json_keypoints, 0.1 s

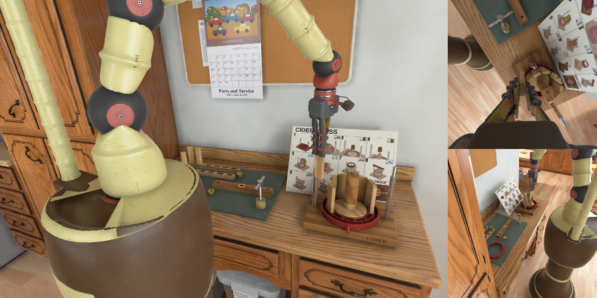R 531 -334 306, 0 2 -100, 95 -32 0, 11. Base. Camera -343 -541 699, 76 52 -39, 53 -84 -9
{"arm": {"points": [530.3, -335.7, 426.0, 516.1, -328.6, 306.1, 545.6, -338.7, 306.0]}, "base": [0.0, 0.0, 0.000]}

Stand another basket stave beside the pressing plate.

{"arm": {"points": [529.0, -383.2, 427.2, 516.7, -377.1, 307.2, 542.2, -386.9, 307.2]}, "base": [0.1, 0.1, 0.000]}
